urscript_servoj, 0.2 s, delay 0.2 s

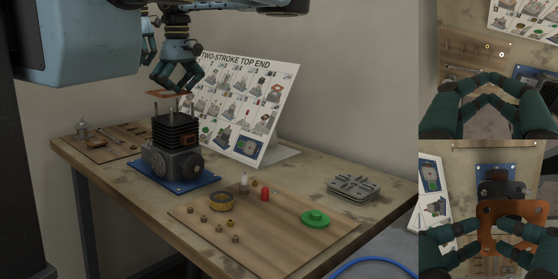R joints 85 8 -92 93 -95 88 98, 400 57 201, -1 -1 -100, -98 21 1, 19, tips 19 -17 109, 19 18 109, -19 18 109, -19 -18 109. L joints 100 58 -102 97 -85 86 -52, 497 295 244, 0 0 -100, 0 -100 0, 0, tips 19 7 128, 19 -4 127, -19 -5 127, -19 6 128. Torso joints 841. Base. Camera -278 -561 412, 74 57 -34, 61 -79 0
servoj([1.4757, 0.1320, -1.6004, 1.6167, -1.6634, 1.5399, 1.7038]) # right
rq_move(212) # right
set_thumb([0.019, -0.017, 0.109]) # right
set_index([0.019, 0.018, 0.109]) # right
set_middle([-0.019, 0.018, 0.109]) # right
set_ring([-0.019, -0.018, 0.109]) # right
servoj([1.7459, 1.0183, -1.7848, 1.6903, -1.4914, 1.4955, -0.9089]) # left
rq_move(255) # left
set_thumb([0.019, 0.007, 0.128]) # left
set_index([0.019, -0.004, 0.127]) # left
set_middle([-0.019, -0.005, 0.127]) # left
set_ring([-0.019, 0.006, 0.128]) # left
set_torso([0.841])
set_base([0.000, 0.000, 0.0000])

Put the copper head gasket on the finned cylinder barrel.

servoj([1.4645, 0.1048, -1.6095, 1.5787, -1.6818, 1.5197, 1.6950]) # right
rq_move(246) # right
set_thumb([0.019, -0.013, 0.107]) # right
set_index([0.019, 0.012, 0.106]) # right
set_middle([-0.019, 0.011, 0.106]) # right
set_ring([-0.019, -0.012, 0.106]) # right
servoj([1.7456, 1.0188, -1.7847, 1.6899, -1.4907, 1.4950, -0.9101]) # left
set_thumb([0.019, 0.009, 0.130]) # left
set_index([0.019, -0.006, 0.129]) # left
set_middle([-0.019, -0.006, 0.129]) # left
set_ring([-0.019, 0.007, 0.129]) # left
set_base([0.000, 0.000, -0.0001])
